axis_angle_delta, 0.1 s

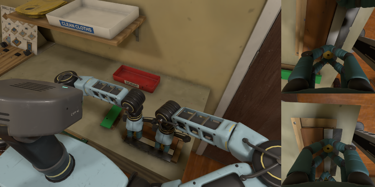R 335 -182 865, 0 0 -100, -100 1 0, 0, tips 19 -4 130, 19 7 131, -19 4 131, -19 -6 131. L 342 -52 865, 0 0 -100, -97 -23 0, 0, tips 19 5 131, 19 -5 131, -19 -6 131, -19 5 130. Base. Camera -8 -245 1538, 63 29 -72, 40 -91 -2

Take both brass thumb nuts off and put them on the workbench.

right position: 0.0 0.0 0.1; rotation: 0.00 0.00 1.00 39.5; thumb: 0.0 1.4 -0.8; index: 0.0 -2.2 -1.3; middle: 0.0 -2.3 -1.4; ring: 0.0 2.5 -1.5
left position: 0.0 0.0 0.1; rotation: 0.00 0.00 1.00 39.5; gripper: 0.0; thumb: 0.0 -1.6 -0.9; index: 0.0 2.4 -1.5; middle: 0.0 2.4 -1.5; ring: 0.0 -2.3 -1.4
base: 0.0 0.0 0.0
